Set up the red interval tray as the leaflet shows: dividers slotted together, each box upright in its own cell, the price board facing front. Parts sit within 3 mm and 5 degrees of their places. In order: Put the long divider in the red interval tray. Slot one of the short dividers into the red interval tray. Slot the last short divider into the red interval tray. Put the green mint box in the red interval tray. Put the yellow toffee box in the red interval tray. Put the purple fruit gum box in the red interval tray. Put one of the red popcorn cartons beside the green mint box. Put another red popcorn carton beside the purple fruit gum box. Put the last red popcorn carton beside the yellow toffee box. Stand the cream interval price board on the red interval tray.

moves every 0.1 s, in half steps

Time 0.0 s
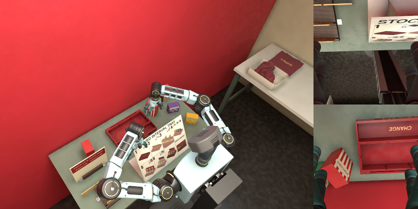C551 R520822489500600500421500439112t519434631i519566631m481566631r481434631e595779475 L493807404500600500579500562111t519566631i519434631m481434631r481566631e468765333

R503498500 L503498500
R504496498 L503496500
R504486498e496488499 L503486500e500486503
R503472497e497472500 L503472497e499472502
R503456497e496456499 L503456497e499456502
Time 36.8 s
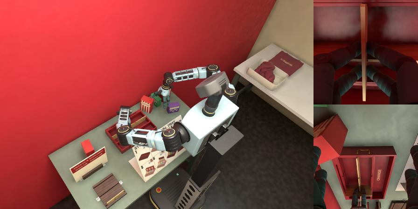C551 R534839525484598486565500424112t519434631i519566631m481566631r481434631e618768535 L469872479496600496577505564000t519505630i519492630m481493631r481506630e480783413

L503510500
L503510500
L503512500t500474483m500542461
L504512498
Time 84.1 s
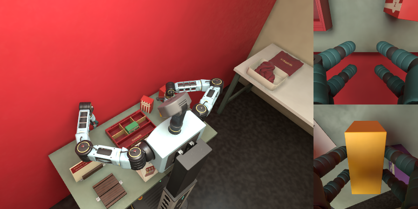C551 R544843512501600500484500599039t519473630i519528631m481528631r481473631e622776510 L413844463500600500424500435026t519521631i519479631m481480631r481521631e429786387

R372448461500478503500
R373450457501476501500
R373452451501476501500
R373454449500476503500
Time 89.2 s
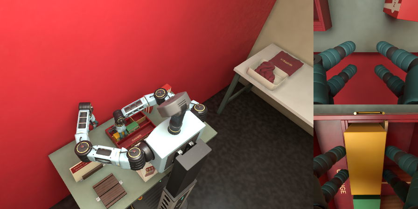C551 R463867465500600500435500576054t519465631i519535631m481534631r481466631e532789491 L413844462500600500424500435026t519521631i519479631m481480631r481521631e429786387

Rt500490500i500511500m500511500r500489500
hold
hold
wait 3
R504488501
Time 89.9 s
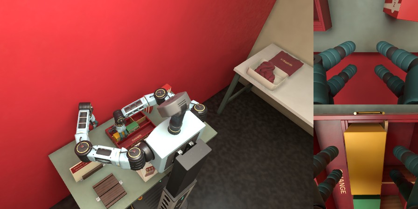C551 R463867465500600500435500576069t519458631i519543631m481543631r481457631e532789491 L413844462500600500424500435026t519521631i519479631m481480631r481521631e429786387

R509470503
R522452512500502500500
R540440527501504499500
R565442545501506499500
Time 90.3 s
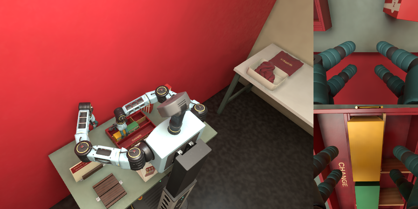C551 R466861467500600500436499577069t519458631i519543631m481543631r481457631e535785496 L413844462500600500424500435026t519521631i519479631m481480631r481521631e429786387

R585456561499510499500
R601472573499512499500
R610484579499514499500
R613490581500514497500
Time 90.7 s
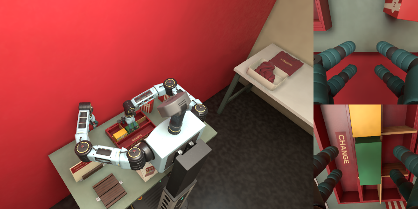C551 R478855477499600500440499580069t519457631i519543631m481543631r481457631e549780509 L413844462500600500424500435026t519521631i519479631m481480631r481521631e429786387

R616492581500514497500
R616494581500514497500
R616494581500514497500
R614494580500514497500
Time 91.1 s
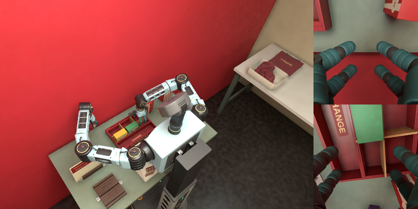C551 R499854492499600500447499585069t519457631i519543631m481543631r481457631e569777518 L413844462500600500424500435026t519521631i519479631m481480631r481521631e429786387

R613494582500514497500
R613496582500514497500
R614496580500514497500e622488499
R614496580500514497500e621486491
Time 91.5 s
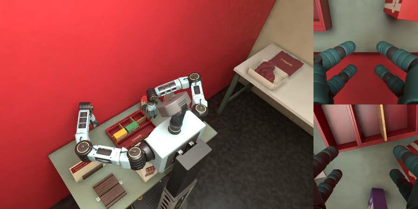C551 R515853504499600500454499589069t519457631i519543631m481543631r481457631e590776520 L413844462500600500424500435026t519521631i519479631m481480631r481521631e429786387

R614494580500514497500
R614496580500514497500
R614496580500514497500
R614498583500514497500
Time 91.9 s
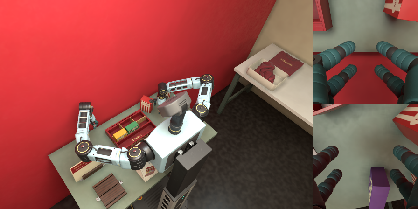C551 R536852520500600500462500592069t519457631i519543631m481543631r481457631e610775516 L413844462500600500424500435026t519521631i519479631m481480631r481521631e429786387

R614498583501514499500
R611500580501514499500
R608502575501514499500
R595504565500512497500
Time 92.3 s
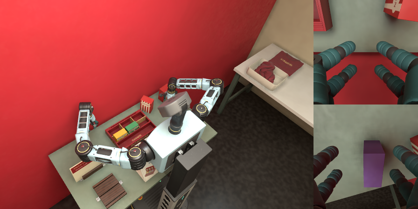C551 R554852534500600500469500595069t519457631i519543631m481543631r481457631e624776509 L413844462500600500424500435026t519521631i519479631m481480631r481521631e429786387

R577508553500510497500
R552508535
R529506519501504499500
hold
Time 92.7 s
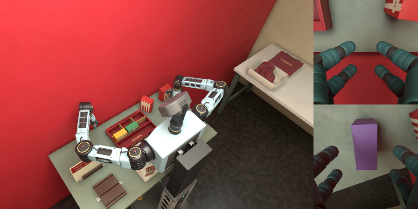C551 R565853541501600500473500596069t519457631i519543631m481543631r481457631e629776505 L413844463500600500424500435026t519521631i519479631m481480631r481521631e429786387

hold
hold
R500498497
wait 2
R498498496
R496498496
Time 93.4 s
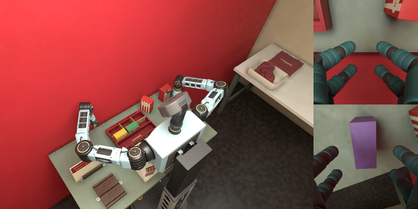C551 R565853541501600500474500596069t519457631i519543631m481543631r481457631e629776505 L413844462500600500424500435026t519521631i519479631m481480631r481521631e429786387

hold
hold
hold
R501514496499498501500t500503500i500497500m500497500r500502500
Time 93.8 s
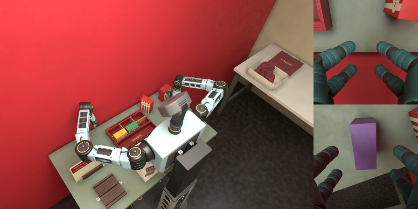C551 R564853541501600500474500596069t519458631i519543631m481543631r481457631e629776505 L413844462500600500424500435026t519521631i519479631m481480631r481521631e429786387

R503534494499496501500t500505500i500495500m500495500r500505500
R504558496500494503500t500505500i500495500m500495500
R504570496501492501500t500505500i500495500m500495500r500505500
R504568496t500504500i500495500m500495500r500505500
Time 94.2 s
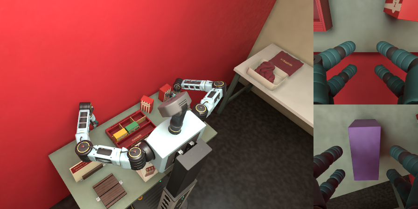C551 R565863541500600500470500595058t519463631i519538631m481538631r481462631e627778506 L413844462500600500424500435026t519521631i519479631m481480631r481521631e429786387

R501556496t500504500i500494500m500494500r500505500
R503534497501498501500t500501500i500498500m500498500r500503500
Rt500504500i500495500m500495500r500505500
Rt500499500i500501500m500501500r500501500
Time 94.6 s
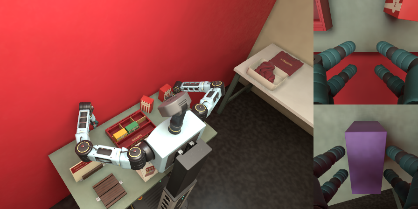C551 R565869541500600500469500595050t519467631i519533631m481533631r481467631e625779508 L413844463500600500424500435026t519521631i519479631m481480631r481521631e429786387

Rt500499500i500501500m500501500r500499500
hold
Ri500501500
Rt500505500i500495500m500495500r500505500
Rr500505500
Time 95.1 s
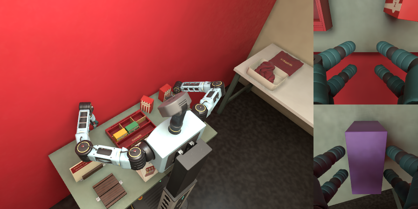C551 R565869540500600500469500595049t519468631i519533631m481533631r481467631e625779508 L413844463500600500424500435026t519521631i519479631m481480631r481521631e429786387

Rt500505500i500495500r500505500
Rt500505500i500495500m500495500r500505500
Rt500505500i500495500m500495500r500505500
Rt500502500i500499500m500499500r500505500
Ri500497499m500497499r500503499
Rt500505499i500491498m500491498r500508498
Rt500508498i500486497m500486497r500512497
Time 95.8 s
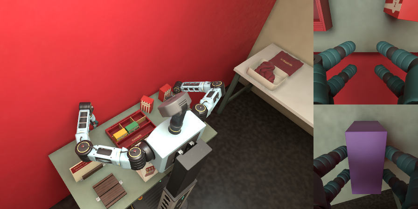C551 R565869540500600500469500595039t519473631i519528631m481528631r481473631e625779508 L413844462500600500424500435026t519521631i519479631m481480631r481521631e429786387

Rm500487497
R496492496i500488497
R491478492500498500500
R475464482500494500500
R454454465500492500500e485488513
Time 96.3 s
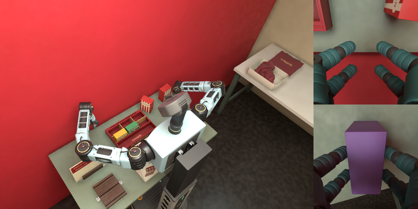C551 R564866540500600500468500595039t519473631i519528631m481528631r481473631e626778507 L413844463500600500424500435026t519521631i519479631m481480631r481521631e429786387

R431450451500488500500
R413452440500484500500
R403456434500482500500
R399460429500482500500
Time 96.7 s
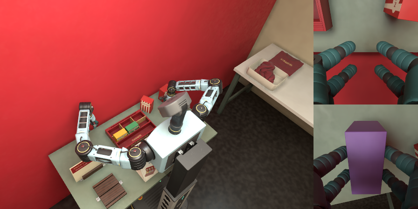C551 R550859531500600500460500592039t519473631i519528631m481528631r481473631e620777511 L413844462500600500424500435026t519521631i519479631m481480631r481521631e429786387

R397464428499482499500
R396466427499480501500
R396468427499480501500e405488534
R396470427499480501500e398486527
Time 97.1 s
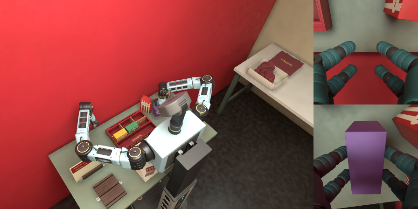C551 R533853519500600500450500587039t519473631i519528631m481528631r481473631e606775517 L413844463500600500424500435026t519521631i519479631m481480631r481521631e429786387

R396472427500482500500e392486522
R395476428500482500500e387492515
R397482428499482501500e387496506
R405488432499482501500
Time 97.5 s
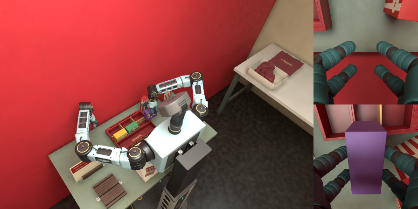C551 R515849507501600500441501581039t519473631i519528631m481528631r481473631e587774520 L413844462500600500424500435026t519521631i519479631m481480631r481521631e429786387

R420498442499484501500
R441510458500488503500
R465514473
hold
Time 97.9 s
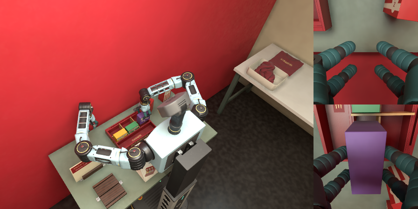C551 R503850499501600500435501576039t519473631i519528631m481528631r481473631e574775519 L413844462500600500424500435026t519521631i519479631m481480631r481521631e429786387

hold
R501500499
hold
hold
hold
